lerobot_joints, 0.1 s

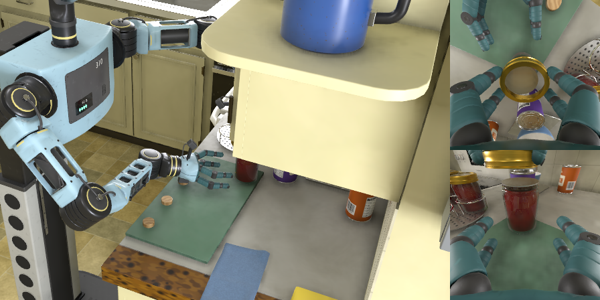R joints 47 12 -98 99 144 55 2, 449 161 55, 78 59 -21, 60 -80 0, 88, tips 19 -52 131, 19 52 131, -19 53 131, -19 -52 131. L joints 88 50 -85 99 -90 94 165, 490 215 148, -1 0 -100, -43 90 0, 60, tips 19 37 131, 19 -39 131, -19 -38 131, -19 37 131. Torso joints 781. Base. Camera 905 -1123 1041, -28 78 -56, 93 37 7
{"right_j1.pos": 47.0, "right_j2.pos": 12.4, "right_j3.pos": -98.3, "right_j4.pos": 98.7, "right_j5.pos": 143.7, "right_j6.pos": 55.3, "right_j7.pos": 2.3, "right_grip.pos": 79, "right_thumb_x.pos": 18.8, "right_thumb_y.pos": -52.1, "right_thumb_z.pos": 131.0, "right_index_x.pos": 18.6, "right_index_y.pos": 52.3, "right_index_z.pos": 131.3, "right_middle_x.pos": -18.6, "right_middle_y.pos": 52.6, "right_middle_z.pos": 130.9, "right_ring_x.pos": -18.6, "right_ring_y.pos": -52.1, "right_ring_z.pos": 131.3, "left_j1.pos": 88.4, "left_j2.pos": 49.6, "left_j3.pos": -85.4, "left_j4.pos": 99.2, "left_j5.pos": -90.3, "left_j6.pos": 93.6, "left_j7.pos": 164.9, "left_grip.pos": 54, "left_thumb_x.pos": 18.9, "left_thumb_y.pos": 37.5, "left_thumb_z.pos": 130.9, "left_index_x.pos": 18.6, "left_index_y.pos": -38.7, "left_index_z.pos": 131.0, "left_middle_x.pos": -18.6, "left_middle_y.pos": -38.0, "left_middle_z.pos": 131.1, "left_ring_x.pos": -18.6, "left_ring_y.pos": 37.0, "left_ring_z.pos": 131.0, "t1.pos": 781.5, "forward.pos": 0.0, "left.pos": 0.0, "turn_left.pos": 0.0}

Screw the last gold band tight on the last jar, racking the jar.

{"right_j1.pos": 46.3, "right_j2.pos": 7.5, "right_j3.pos": -97.2, "right_j4.pos": 92.8, "right_j5.pos": 144.2, "right_j6.pos": 55.6, "right_j7.pos": 2.3, "right_grip.pos": 79, "right_thumb_x.pos": 18.9, "right_thumb_y.pos": -52.7, "right_thumb_z.pos": 131.0, "right_index_x.pos": 18.6, "right_index_y.pos": 52.9, "right_index_z.pos": 131.2, "right_middle_x.pos": -18.6, "right_middle_y.pos": 52.9, "right_middle_z.pos": 130.9, "right_ring_x.pos": -18.6, "right_ring_y.pos": -52.1, "right_ring_z.pos": 131.3, "left_j1.pos": 88.6, "left_j2.pos": 47.0, "left_j3.pos": -85.6, "left_j4.pos": 94.7, "left_j5.pos": -90.8, "left_j6.pos": 93.3, "left_j7.pos": 170.3, "left_grip.pos": 41, "left_thumb_x.pos": 18.8, "left_thumb_y.pos": 31.6, "left_thumb_z.pos": 130.3, "left_index_x.pos": 18.6, "left_index_y.pos": -27.9, "left_index_z.pos": 130.0, "left_middle_x.pos": -18.6, "left_middle_y.pos": -27.3, "left_middle_z.pos": 130.0, "left_ring_x.pos": -18.6, "left_ring_y.pos": 26.4, "left_ring_z.pos": 129.9, "t1.pos": 781.5, "forward.pos": -0.2, "left.pos": 0.1, "turn_left.pos": 0.0}
